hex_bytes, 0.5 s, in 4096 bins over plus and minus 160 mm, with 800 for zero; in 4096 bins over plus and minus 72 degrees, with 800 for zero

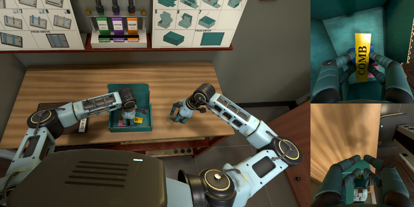R 142 732 324, -34 94 -2, -3 -3 -100, 6, tips 18 -11 131, 19 11 131, -19 11 131, -19 -11 131. L -83 827 349, 0 100 0, -15 0 -99, 27, tips 19 22 130, 19 -21 130, -19 -22 130, -19 21 130. Base. Camera 1637, 5 88 47, 100 -6 0

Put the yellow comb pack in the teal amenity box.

800800800800800800F318008008008008008008008008008008008007EE8097FC800800800B7980089981D80072683C8007208388008E383B800800800
